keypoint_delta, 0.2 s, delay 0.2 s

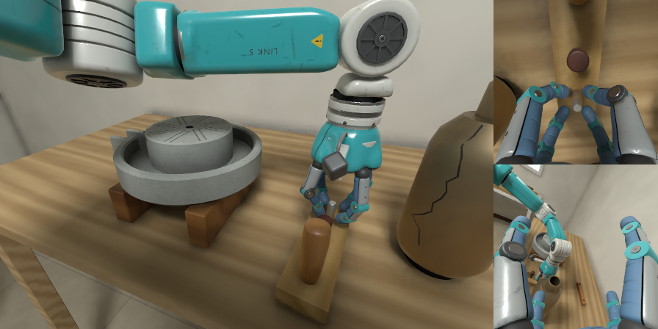R 334 -150 134, -83 11 55, 56 26 79, 126, tips 0 -73 123, 72 0 123, 0 72 123, -72 0 123. L 125 213 272, 0 100 0, -96 -1 -28, 26, tips 0 20 123, 20 0 123, 0 -20 123, -20 0 123. Base. Head 28 28. Camera 262, 0 47 88, 100 0 0

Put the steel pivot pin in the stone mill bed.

R500500500499500500499500500 L500500500508501504490500498t500495500i495500500m500505500r505500500 E499500
